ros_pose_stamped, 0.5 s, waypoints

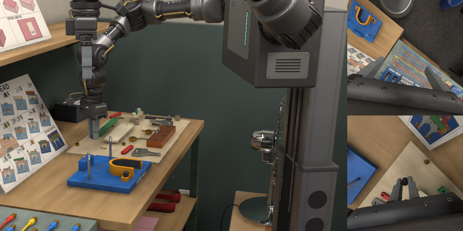R 547 -316 64, 0 0 -100, 51 -86 0, 16. L 571 271 422, 0 0 -100, 0 100 0, 110. Base. Camera 580 1498 665, -17 -95 -28, -99 16 3
right_pose: {position: {x: 0.5475, y: -0.3162, z: 0.0639}, orientation: {x: 0.965, y: 0.264, z: 0.002, w: 0.001}}
right_gripper: {position: 0.0158}
left_pose: {position: {x: 0.5713, y: 0.2713, z: 0.4219}, orientation: {x: 0.000, y: -1.000, z: 0.000, w: 0.001}}
left_gripper: {position: 0.1100}
base: {forward: 0.0000, left: 0.0000, turn_left: 0.000}

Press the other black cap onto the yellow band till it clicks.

right_pose: {position: {x: 0.4409, y: -0.1565, z: 0.0877}, orientation: {x: 0.903, y: 0.431, z: 0.002, w: -0.001}}
right_gripper: {position: 0.0000}
left_pose: {position: {x: 0.5714, y: 0.2720, z: 0.4219}, orientation: {x: 0.000, y: -1.000, z: 0.000, w: 0.001}}
